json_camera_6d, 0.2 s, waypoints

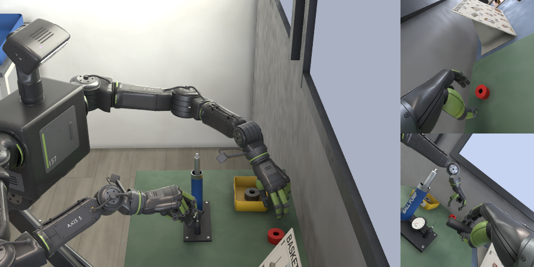R -39 212 1549, 55 62 56, 79 -61 -11, 17, tips 15 30 124, 24 60 126, 6 62 125, -10 43 56, -22 42 50. L 206 212 1663, 20 89 41, -45 -29 85, 58, tips 15 -10 124, 24 -84 126, 6 -83 125, -10 -40 66, -21 -39 60. Base. Camera 1128, 0 -86 -52
{"right": {"position": [-0.039, 0.212, 1.549], "rotation": [-0.271, -0.503, 0.820, 0.787, -0.607, -0.112], "gripper": 0.017, "thumb": [0.015, 0.030, 0.124], "index": [0.024, 0.060, 0.126], "middle": [0.006, 0.062, 0.125], "ring": [-0.010, 0.043, 0.056], "little": [-0.022, 0.042, 0.050]}, "left": {"position": [0.206, 0.212, 1.663], "rotation": [-0.873, 0.352, -0.338, -0.445, -0.291, 0.847], "gripper": 0.058, "thumb": [0.015, -0.010, 0.124], "index": [0.024, -0.084, 0.126], "middle": [0.006, -0.083, 0.125], "ring": [-0.010, -0.040, 0.066], "little": [-0.021, -0.039, 0.060]}, "base": [0.000, 0.000, 0.000]}

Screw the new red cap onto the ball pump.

{"right": {"position": [-0.039, 0.211, 1.549], "rotation": [-0.272, -0.503, 0.820, 0.786, -0.607, -0.112], "gripper": 0.002, "thumb": [0.018, 0.052, 0.117], "index": [0.022, 0.048, 0.122], "middle": [0.005, 0.054, 0.122], "ring": [-0.010, 0.043, 0.056], "little": [-0.021, 0.041, 0.051]}, "left": {"position": [0.216, 0.236, 1.647], "rotation": [-0.840, 0.318, -0.440, -0.537, -0.374, 0.756], "gripper": 0.059, "thumb": [0.015, -0.010, 0.124], "index": [0.024, -0.084, 0.126], "middle": [0.006, -0.084, 0.125], "ring": [-0.010, -0.040, 0.066], "little": [-0.021, -0.039, 0.060]}, "base": [0.000, 0.000, 0.000]}
